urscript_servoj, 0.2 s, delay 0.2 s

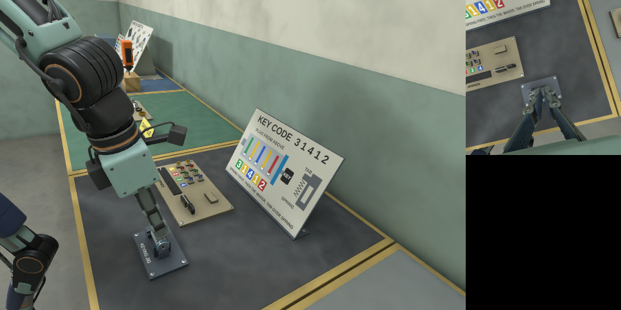R joints 36 47 21 90 -5 35 -48, 608 -167 78, 24 12 -96, 49 -87 1, 8. Torso joints 388. Camera 698 -536 437, 7 87 -49, 100 -3 9
servoj([0.6261, 0.8166, 0.3627, 1.5752, -0.0936, 0.6073, -0.8418])
rq_move(240)
set_torso([0.388])

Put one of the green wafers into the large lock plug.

servoj([0.4801, 0.7810, 0.3088, 1.5716, -0.1162, 0.6571, -0.7085])
rq_move(238)
